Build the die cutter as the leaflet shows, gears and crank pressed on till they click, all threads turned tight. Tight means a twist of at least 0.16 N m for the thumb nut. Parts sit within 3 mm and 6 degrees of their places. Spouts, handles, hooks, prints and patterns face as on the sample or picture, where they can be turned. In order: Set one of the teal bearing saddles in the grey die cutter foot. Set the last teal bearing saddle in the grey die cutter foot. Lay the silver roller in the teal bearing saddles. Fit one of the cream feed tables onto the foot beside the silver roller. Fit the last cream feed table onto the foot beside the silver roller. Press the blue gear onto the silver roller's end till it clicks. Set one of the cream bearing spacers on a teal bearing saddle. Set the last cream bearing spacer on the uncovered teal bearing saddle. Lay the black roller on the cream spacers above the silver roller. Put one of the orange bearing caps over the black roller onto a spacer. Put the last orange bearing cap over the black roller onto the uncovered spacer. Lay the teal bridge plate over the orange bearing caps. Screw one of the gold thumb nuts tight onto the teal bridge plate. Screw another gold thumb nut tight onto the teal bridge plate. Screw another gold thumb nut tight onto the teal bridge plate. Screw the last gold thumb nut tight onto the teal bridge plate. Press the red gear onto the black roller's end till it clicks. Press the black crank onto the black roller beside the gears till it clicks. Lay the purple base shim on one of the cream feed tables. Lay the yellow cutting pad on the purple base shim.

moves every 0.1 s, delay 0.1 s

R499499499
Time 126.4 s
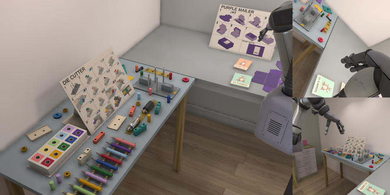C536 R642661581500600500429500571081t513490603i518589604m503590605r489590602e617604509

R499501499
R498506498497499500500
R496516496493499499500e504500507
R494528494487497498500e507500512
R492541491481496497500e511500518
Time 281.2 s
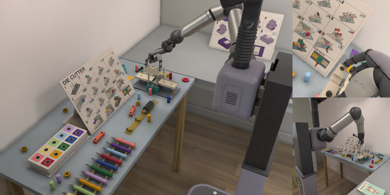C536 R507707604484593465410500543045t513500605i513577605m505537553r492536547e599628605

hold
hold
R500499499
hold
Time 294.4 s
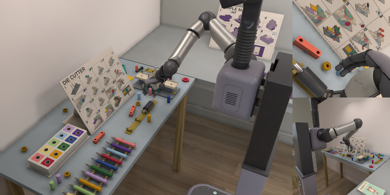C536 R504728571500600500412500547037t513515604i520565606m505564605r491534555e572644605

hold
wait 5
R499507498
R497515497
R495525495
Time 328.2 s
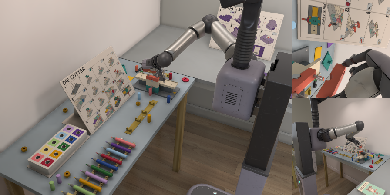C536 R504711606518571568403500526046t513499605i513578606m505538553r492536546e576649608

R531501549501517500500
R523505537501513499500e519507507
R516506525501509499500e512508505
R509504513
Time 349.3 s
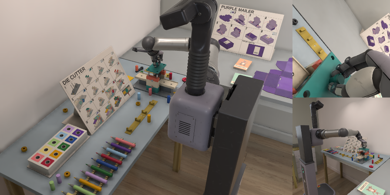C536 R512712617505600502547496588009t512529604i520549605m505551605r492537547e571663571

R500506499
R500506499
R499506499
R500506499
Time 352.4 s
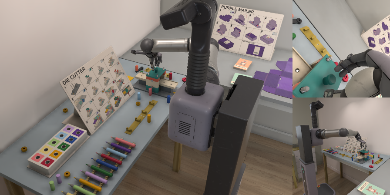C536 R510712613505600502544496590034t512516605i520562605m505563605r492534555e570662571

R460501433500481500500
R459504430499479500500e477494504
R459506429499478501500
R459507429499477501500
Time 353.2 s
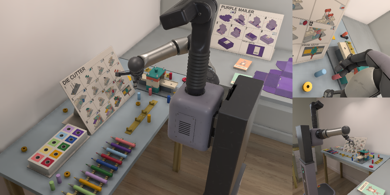C536 R484714570503600504498496600034t512516605i520563605m505563605r492534555e552657573

R459508430498474501500e446496489
R459508430499474501500e444497485
R459508430499473501500e444499481
R459509430499473500500e444499476
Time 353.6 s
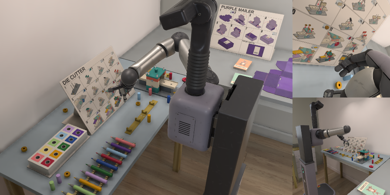C536 R470717547501600503468497595034t512516605i520563605m505563605r492534555e534655569

R459509430499473500500e447501474
R459509430498474500500e449503470
R459509429498474501500e451506466
R459509429498474501500e454507463
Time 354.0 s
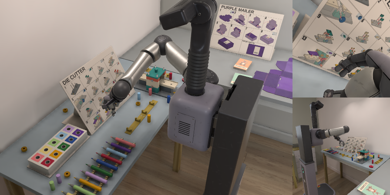C536 R458720526501600503444498583034t512516605i520563605m505563605r492534555e515655560

R460510430499475501500e457508460
R459510430499475500500e460509457
R459510431499476500500e464511456
R459510431499477500500e466512451
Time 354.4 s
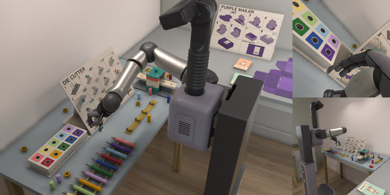C536 R443724500500600501420499560034t512516605i520563605m505563605r492534555e500657547

R459511431499478501500e470514450
R461510434499480501500e474515449
R464510440499483501500e479517451
R471508451499487500500
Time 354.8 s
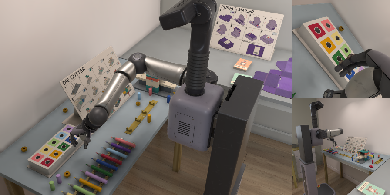C536 R430727477501600500407500538034t512516605i520563605m505563605r492534555e489662530

R478506464500490501500
R486503478500494501500
R493502489
hold
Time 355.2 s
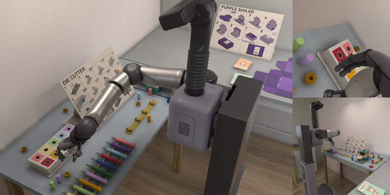C536 R421730463500600500403500525034t512516605i520563605m505563605r492534555e485665518

R500500499
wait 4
R500500501
hold
hold
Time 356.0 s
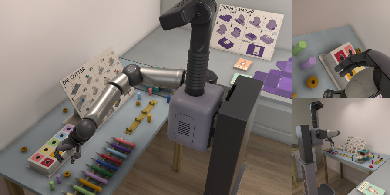C536 R421730462500600500403500524034t512516605i520563605m505563605r492534555e485666517

R501499501
hold
R501499500
hold
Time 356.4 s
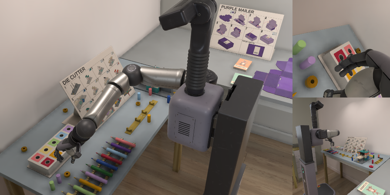C536 R421730462500600500403500524034t512516605i520563605m505563605r492534555e485666517

R500503498500501500500
R499508497500505500500
R498517495500510500500
R496525494500515500500
R496530493500516500500
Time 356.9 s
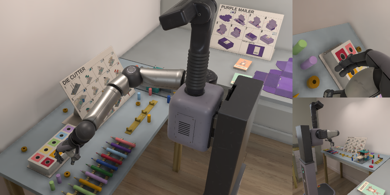C536 R420732462500600500404500529034t512516605i520563605m505563605r492534555e485667515

R497530494500514500500e499525476
R498527496500509500500
R500524497
R500518499
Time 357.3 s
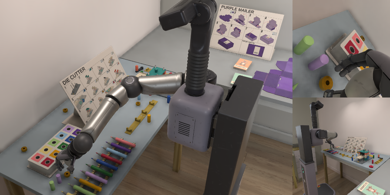C536 R419742459500600500410501544034t512516605i520563605m505563605r492534555e484674507

hold
R500504500
hold
hold
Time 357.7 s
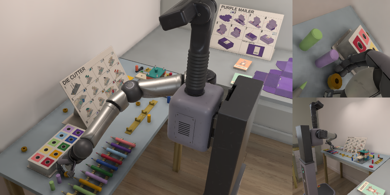C536 R419747459500600500411500545034t512516605i520563605m505563605r492534555e485677505

hold
Rt500506500i500495500m500495500
hold
Ri500495500m500495500
Rt500505500i500495500m500495500
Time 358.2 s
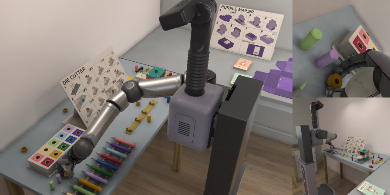C536 R419747459500600500411500545025t513521605i520558605m505559605r492534555e485677505

Rt500504500i500495500m500495500
Rt500502500i500495500m500495500
Rt500503499i500498499m500499499
Rt501511497i499496498m500497498r500500498
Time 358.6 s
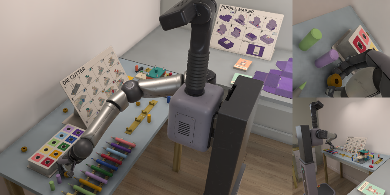C536 R419747459500600500411500545020t512521605i520554606m506555606r492534555e485677505

Rt502518495i499494498m499494497
Rt502518494i499492498m499493497r500500497
Ri499491498m500492497
Rt501515495i498490497r500500498
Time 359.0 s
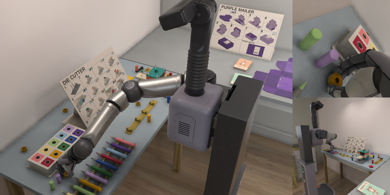C536 R419747459500600500411500545018t513525604i521555605m505555605r492534553e485677505

Rt501510497i498493498m500494498r500500498
Rr500500498
Rr500500498
Rr500500498
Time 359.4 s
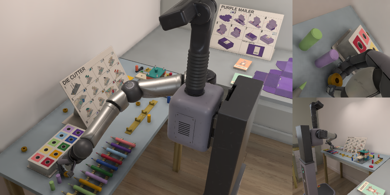C536 R419747459500600500411500545018t513524604i520555605m505555605r492534550e485677505

R501497500
R501489501r500501498
R504479504
R512473518500498500500
R523472533500495500500e506475552
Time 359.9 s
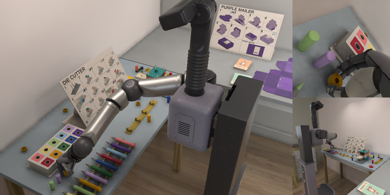C536 R419745460500600500411500545018t513524604i520555605m505555605r492535548e484676506

R533475551500492500500t500511497r499501499e513473570
R540479560500489500500t500513497i499492498e523475577
R544482566500488500500t500515496m500493498e533474579
R545484567500487500500t501516495i499491497m500492497e542475576
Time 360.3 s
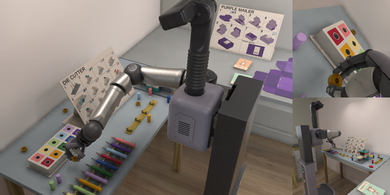C536 R428736474500600500408500538018t512524604i520555605m505555605r491536547e488667526

R546484567500486499500t502516495e551478572
R546484567500486499500
R546484567500485499500
R546485567500485500500
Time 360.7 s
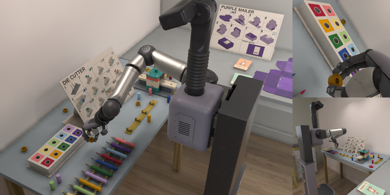C536 R442731496500600500403500523018t512524604i520554605m505555605r491536547e503659551

R545485566500485500500
R545485566500484500500e590493537
R545485566500484499500e595498528
R545485566501484499500e594503517
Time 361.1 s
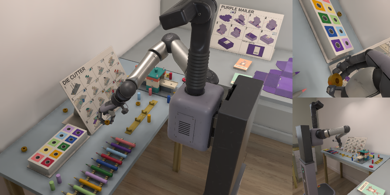C536 R455727516500600500400500508018t512524604i520554605m505555605r491536547e530654568

R544485566501485499500e593512508
R544486566501484500500
R543486566500484500500
R544487567500484500500
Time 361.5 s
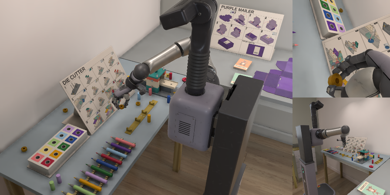C536 R472721541501600500401501488017t512524604i520554605m505555605r491536547e561657572

R544487566500484500500
R545487567500484499500
R545487567501485499500
R545488567501485499500
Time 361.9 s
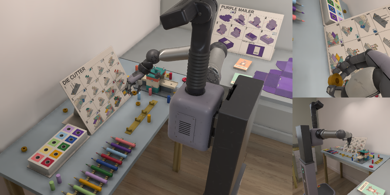C536 R486717564500600499404499471017t512524604i520554605m505555605r491536547e581668568

R545489568501486499500
R544490567500487499500
R542492564500488499500
R538494557500490499500
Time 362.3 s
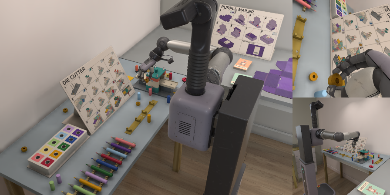C536 R501714586500600500410499456017t512524604i520554605m505555605r491536547e586671565

R530496545501492499500
R521498532501495499500
R512499518501497499500
hold
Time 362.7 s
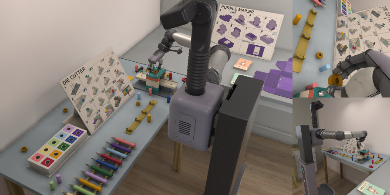C536 R512713603499600499415499447017t512524604i520554605m505555605r491536547e583669567

hold
Rt502511497i498494498m500495498
hold
hold
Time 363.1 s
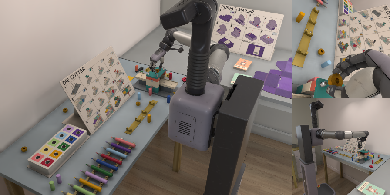C536 R513713605500600500416500446018t512524604i520554605m505555605r491536547e582668567

Ri499493498
hold
R499499498
hold
R499499498
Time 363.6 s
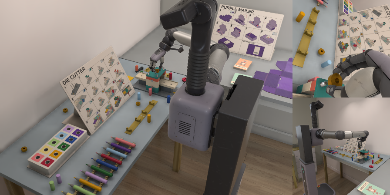C536 R513713605500600500416500446018t513524604i520555605m505555605r491536547e582668567

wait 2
R500500499
R501502499
R501504499
R501506499
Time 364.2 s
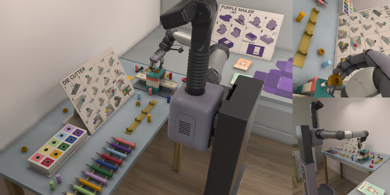C536 R513713605500600500416500446018t513524604i520555605m505555605r491536547e582668567

R501506499
R501506499
R500506499
R500506499t500511497m501495499
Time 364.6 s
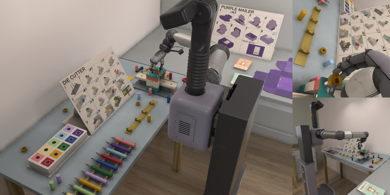C536 R514715605500600500416500446018t513524604i520555605m505555605r491536547e583668567

R500506499
R500505499
R499505499
R499505499
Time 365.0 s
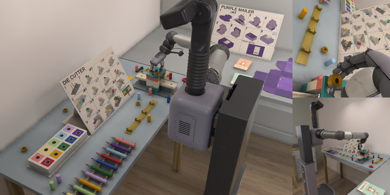C536 R514718605500600500416500446018t512524604i520555605m506555606r491536547e583668567

R499504499
R500502499t501512497m499494498
Rt501514496i499492498
R499499500t502516495i499491497m500493497
R499499500t502517495m500493497
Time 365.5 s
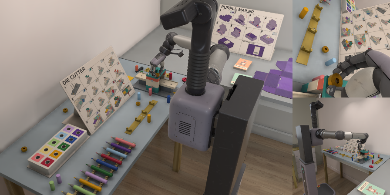C536 R514719605500600500416500446018t512524604i520554605m505555605r491536547e582668567

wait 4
R498501499t501512496i498494498m500495498
R497502498t500503499i499498499m500499499
R496502498t500499500i500501500m500501500
R495502498t500499500i501503500m500503500
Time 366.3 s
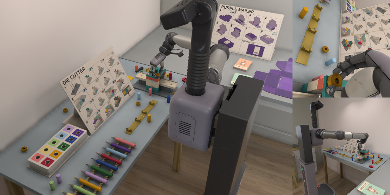C536 R513719605500600500416500446019t512523604i520554605m506554605r491536547e582668567

R494501498t500498500i501504500m500504500
R494501497t500498499i500505500m500505500
R495501497t500498500i500504501m500505501r500499504
R496501496r501498505
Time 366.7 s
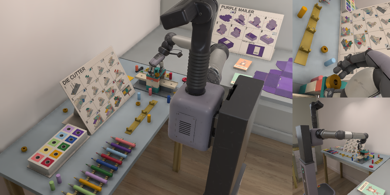C536 R512719605500600500416500446029t513517605i521558605m506558605r491536547e582668568

R498500492i499502500r501498506
R500500486r500499505
R497500482t500505500
R493500481t501507499r500500502
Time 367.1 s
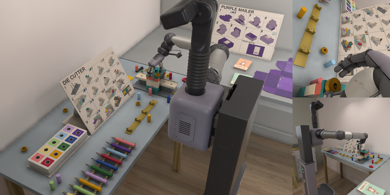C536 R511719603500600500416500446036t512512605i520561605m506562606r492534552e582669567

R486500486t501509499
R481500493t500511499
R480500502t498510499
R482500510t496508499
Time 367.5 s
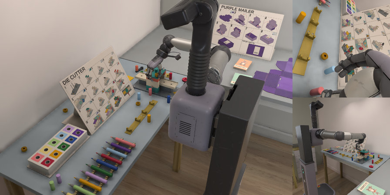C536 R509719598500600500416500446034t516515605i520561605m506562606r492534555e583669567

R490500515t495504499
R498500517t496500500
R507499515t498497500
R513499511t500495501
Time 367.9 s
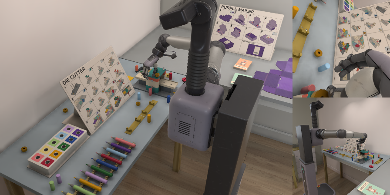C536 R504720602500600500416500446026t512523603i520561605m506562606r492534555e577665569

R517499503t501494501
R518499496t502493501
R515499488t504493501
R511499482t507494501
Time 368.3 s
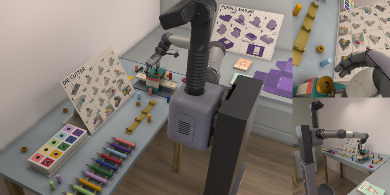C536 R508719605500600500416500446028t508521604i520561605m506562606r492534555e579666569

R502499479t510498501
R493499480t509503500
R485499486t506506500
R481499494t503507500
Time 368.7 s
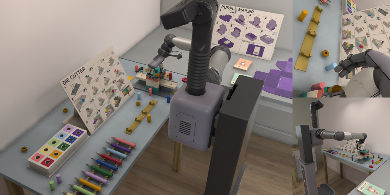C536 R511720600500600500416500446039t514510605i520561605m506562606r492534555e584670567

R482499502t500508500
R485499510t497507499
R492500515t495505499
R499500518t493502499
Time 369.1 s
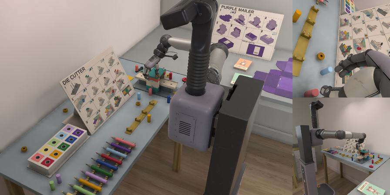C536 R505719599500600500416500446031t520518605i520561605m506562606r492534555e580667568

R508501516t493499500
R514500512t494496501
R518500504t496494501
R519500496t499493501
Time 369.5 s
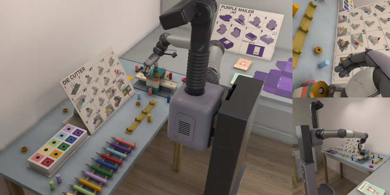C536 R505719604500600500416500446025t513524603i520561605m506562606r492534555e577665569

R515499487t501492501
R510499481t505493501
R501499479t509496501
R493499480t510502501
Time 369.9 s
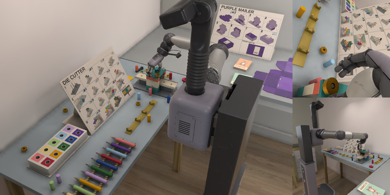C536 R511720603500600500416500446037t504512604i520561605m506562606r492534555e582669567

R485499486t508507501
R481500493t505510500
R480500503t501511500
R483500511t498510499
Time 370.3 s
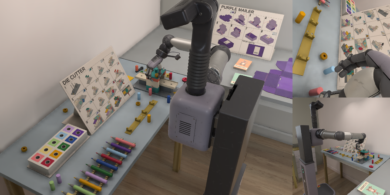C536 R508719598500600500416500446038t518511605i520561605m506562606r492534555e583669567

R490500518t495506499
R498500521t494503499
R509499518t496498500
R517499512
